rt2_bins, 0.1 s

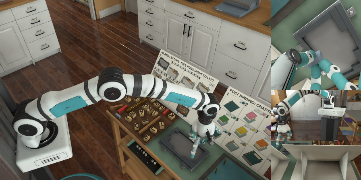R 746 -169 120, 0 0 -100, -37 93 0, 10, tips 0 -13 148, 99 -32 139, 8 11 147, -8 11 147, -100 -33 139. Base. Camera 288 -684 1057, 21 70 -68, 94 -33 -5

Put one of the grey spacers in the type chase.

0 128 128 126 128 128 128 255 128 128 128 128 128 128 128 128 128 128 128 128 128 128 128 128 128 128
